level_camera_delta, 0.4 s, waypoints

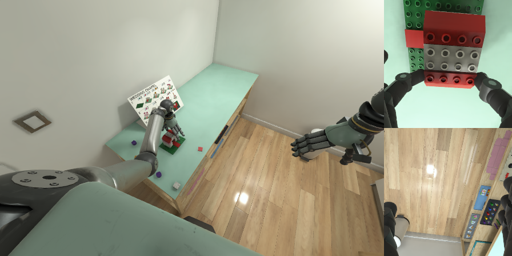R 446 400 224, 0 100 0, -94 0 34, 126, tips 0 -75 145, 23 74 147, 0 74 147, -23 74 147. L -145 702 573, 0 100 0, -84 0 54, 57, tips 0 41 145, 23 -78 145, 0 -34 146, -23 -84 143. Base. Head 20 49. Camera 800, 0 76 66, 100 0 0

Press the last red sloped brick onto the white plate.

R500500500500500500500i500500500m500500500r500500500 L500514497499500500485t500475495i500500500m500537487r500496497 B500500500
